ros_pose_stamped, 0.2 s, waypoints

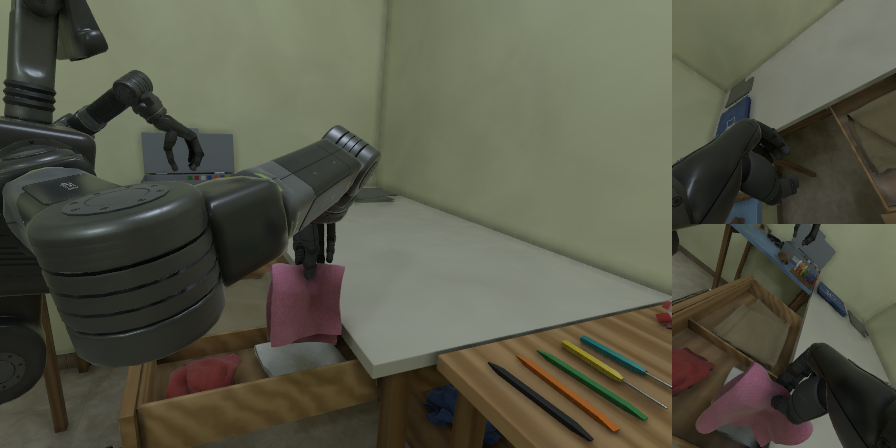R 388 -314 900, 1 5 -100, 29 96 4, 6, tips 15 30 125, 21 51 126, 4 51 127, -13 48 122, -28 49 109. L 379 270 1004, 0 0 -100, -100 9 0, 31, tips 15 -24 124, 21 -70 125, 4 -70 126, -12 -70 122, -28 -72 109. Base. Camera 52 -807 1139, 61 75 -26, 78 -62 4
right_pose: {position: {x: 0.3879, y: -0.3139, z: 0.8999}, orientation: {x: -0.146, y: -0.989, z: -0.023, w: 0.001}}
right_gripper: {position: 0.0060}
right_thumb: {thumb_x: 0.0147, thumb_y: 0.0299, thumb_z: 0.1248}
right_index: {index_x: 0.0212, index_y: 0.0513, index_z: 0.1259}
right_middle: {middle_x: 0.0037, middle_y: 0.0506, middle_z: 0.1268}
right_ring: {ring_x: -0.0130, ring_y: 0.0476, ring_z: 0.1220}
right_little: {little_x: -0.0277, little_y: 0.0490, little_z: 0.1090}
left_pose: {position: {x: 0.3790, y: 0.2703, z: 1.0043}, orientation: {x: -0.674, y: 0.739, z: 0.000, w: 0.001}}
left_gripper: {position: 0.0315}
left_thumb: {thumb_x: 0.0153, thumb_y: -0.0236, thumb_z: 0.1244}
left_index: {index_x: 0.0210, index_y: -0.0700, index_z: 0.1254}
left_middle: {middle_x: 0.0043, middle_y: -0.0701, middle_z: 0.1257}
left_ring: {ring_x: -0.0124, ring_y: -0.0704, ring_z: 0.1216}
left_little: {little_x: -0.0275, little_y: -0.0722, little_z: 0.1091}
base: {forward: 0.0000, left: 0.0000, turn_left: 0.000}

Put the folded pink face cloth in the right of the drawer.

right_pose: {position: {x: 0.3868, y: -0.3155, z: 0.8898}, orientation: {x: -0.146, y: -0.989, z: -0.023, w: 0.000}}
right_gripper: {position: 0.0006}
right_thumb: {thumb_x: 0.0187, thumb_y: 0.0663, thumb_z: 0.1089}
right_index: {index_x: 0.0188, index_y: 0.0295, index_z: 0.1154}
right_middle: {middle_x: 0.0051, middle_y: 0.0380, middle_z: 0.1199}
right_ring: {ring_x: -0.0128, ring_y: 0.0466, ring_z: 0.1216}
left_pose: {position: {x: 0.3793, y: 0.2703, z: 1.0042}, orientation: {x: -0.674, y: 0.739, z: 0.000, w: 0.001}}
left_thumb: {thumb_x: 0.0152, thumb_y: -0.0232, thumb_z: 0.1244}
left_index: {index_x: 0.0210, index_y: -0.0705, index_z: 0.1255}
left_ring: {ring_x: -0.0122, ring_y: -0.0701, ring_z: 0.1215}
left_little: {little_x: -0.0277, little_y: -0.0723, little_z: 0.1092}
